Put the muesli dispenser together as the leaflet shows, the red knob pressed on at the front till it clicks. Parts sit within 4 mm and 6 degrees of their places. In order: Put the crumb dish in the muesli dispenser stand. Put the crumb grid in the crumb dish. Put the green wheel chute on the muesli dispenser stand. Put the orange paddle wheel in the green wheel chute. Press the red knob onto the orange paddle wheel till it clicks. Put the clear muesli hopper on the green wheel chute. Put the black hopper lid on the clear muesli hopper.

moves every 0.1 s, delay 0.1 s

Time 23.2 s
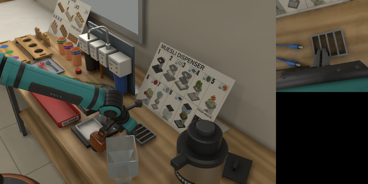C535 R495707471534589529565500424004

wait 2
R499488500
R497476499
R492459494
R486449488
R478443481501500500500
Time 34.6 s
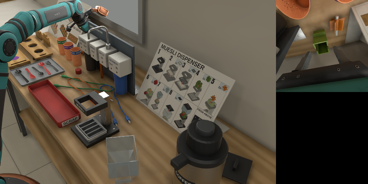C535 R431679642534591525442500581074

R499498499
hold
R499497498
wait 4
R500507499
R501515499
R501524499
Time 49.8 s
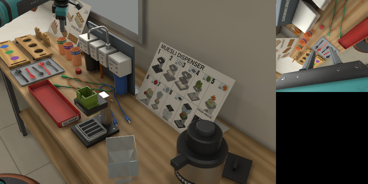C535 R405638589486597520509521403045

R494527564501483495500
R500533562500485495500
R504537559500486496500
R507541557500487497500
R509544555500488497500
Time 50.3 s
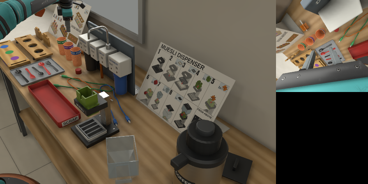C535 R405652615488598517532520407045

R510544554500489497500
R511545554500489497500
R511545554500489497500
R511545554500489497500
R510544553500489497500
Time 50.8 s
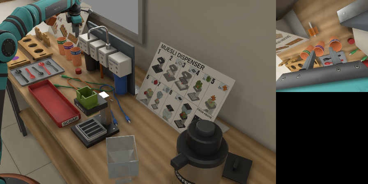C535 R409670637490598514547518413045

R510542550500490497500
R508539540500492498500
R506536529500494499500
R503528516
R501520507
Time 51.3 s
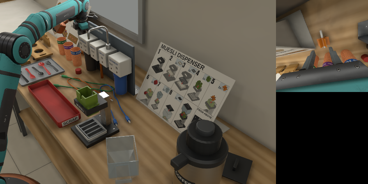C535 R413686653490599512556516419045

R500510502
hold
R500501499
hold
hold
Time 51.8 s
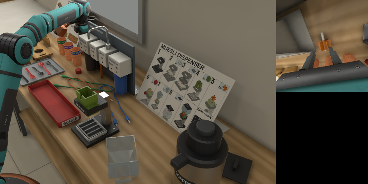C535 R413690654491599513557516419045

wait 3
R500498498
hold
hold
R500505497
R499512497
R499520497500500499500
R499522498
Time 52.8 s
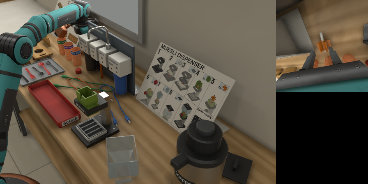C535 R413693653491599513557516419045

R500520498
R500515499
hold
hold
hold
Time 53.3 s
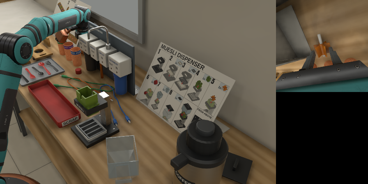C535 R413699653491599513557515419045

R499499499500500500474
hold
hold
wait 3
R500487498
R500475497500501500500
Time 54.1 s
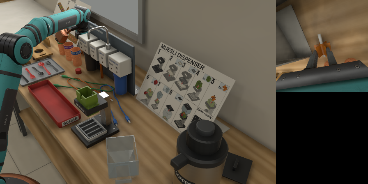C535 R413699653491599512557515419028

R499458492500505500500
R498447485499510501500
R497440475498517501500
R497438466497523501500
R497438460496528501500
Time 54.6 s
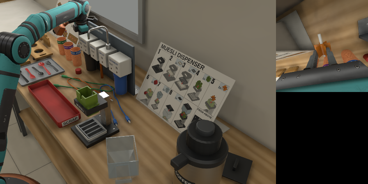C535 R412682648492599512546514413028

R496438457496530501500
R496439456496530501500
R496440455496531501500
R497441453496531501500
R498444451496533501500
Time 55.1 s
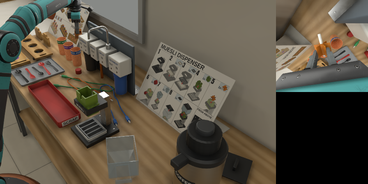C535 R411659632495599509506510401028

R500448446496534501500
R502453442496535500500
R504461437497535499500
R506469433497536499500
R509477430498536498500
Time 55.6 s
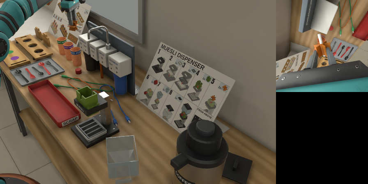C535 R411640610498600506459505409028

R511484428498535498500
R513492428499534498500
R514498428499533498500
R515502428500532498500
R515503427500532497500
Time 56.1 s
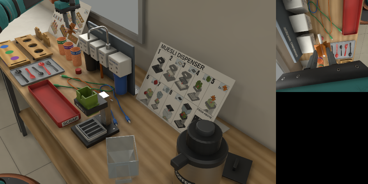C535 R416636582503600504421504438028

R515503427500532497500
R515503427500532497500
R515504427500532497500
R515504427501532497500
R516504427501532497500
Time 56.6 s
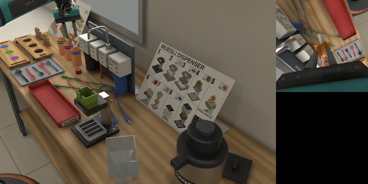C535 R423638553507600502403507479028

R517503428501532496500
R517503428501531496500
R518502428502530496500
R519501428502529496500
R521500429502528496500
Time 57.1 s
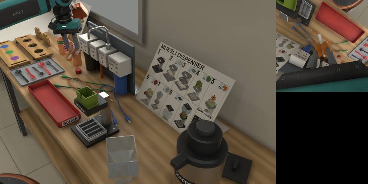C535 R430640524512599500403511523028

R522499430502528496500
R524498430502527496500
R525497430502526496500
R526497431501525496500
R527496433501523497500
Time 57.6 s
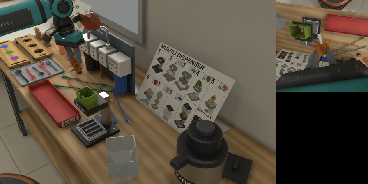C535 R439640496516599499420514558028

R526497437501521497500
R522503447501517497500
R516511460500513497500
R510516475500508498500
R506515487
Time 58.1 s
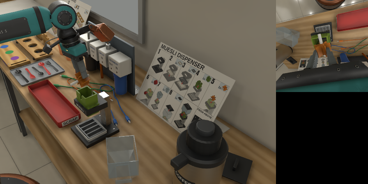C535 R448641474519598496438515577028

R502510495
hold
hold
hold
hold
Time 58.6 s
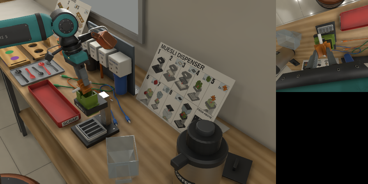C535 R449645472519598496439515578028

hold
R499499500
R499499501
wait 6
R499499500500501500500
R500500500
R500501500
R500503500500501500500
R500505500
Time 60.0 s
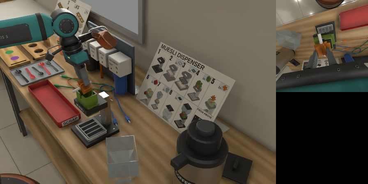C535 R449645473519598496440515579028

R499506500
R499506500
R499506500
R500506500
R501506501
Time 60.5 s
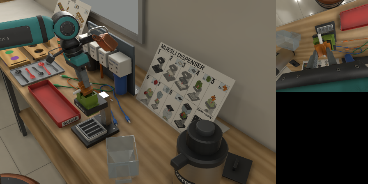C535 R449648473519598495441515579028

R501506501
R501506501
R500506501
R500507500
R499507500
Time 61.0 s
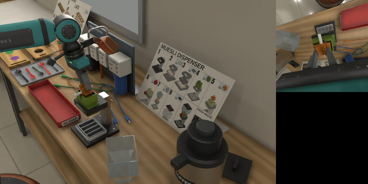C535 R450651474519598495441515579028

R499507500
R499506500499500500500
R500506500498500501500
R500506500497500503500
R500506500497500505500
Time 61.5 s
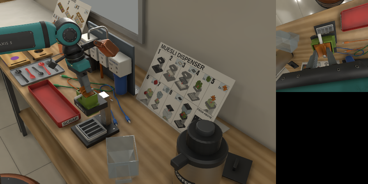C535 R450654474518598494440516579028

R499506500496500505500
R499506499496500506500
R499506499496500505500
R499507500497500504500
R499505500
